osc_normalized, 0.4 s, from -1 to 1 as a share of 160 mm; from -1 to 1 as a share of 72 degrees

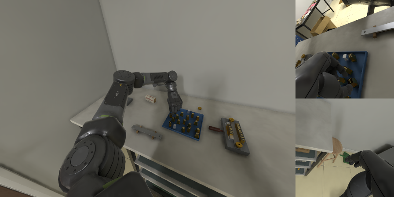R 320 -388 241, 0 0 -100, 100 0 0, 96, tips 15 -12 123, 21 106 124, 4 106 125, -13 107 122, -28 104 102. L 459 397 51, 0 0 -100, 42 91 0, 9, tips 15 -30 124, 15 -64 126, 7 -44 74, -10 -40 66, -22 -39 60. Base. Head 56 32. Camera 85 73 501, 43 70 -57, 82 -57 -7

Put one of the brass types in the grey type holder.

[-0.002, 0.001, 0.001, 0.000, 0.000, 0.000, -1.00, 0.000, 0.000, 0.000, 0.000, 0.000, 0.000, 0.000, 0.000, 0.000, 0.000, 0.000, 0.000, 0.000, 0.000, 0.000, -0.012, 0.007, -0.085, 0.000, 0.000, 0.000, 0.82, 0.000, 0.000, 0.000, 0.000, 0.000, 0.000, 0.000, 0.000, 0.000, 0.000, 0.000, 0.000, 0.000, 0.000, 0.000, 0.000, 0.000, 0.000, 0.000, 0.000]
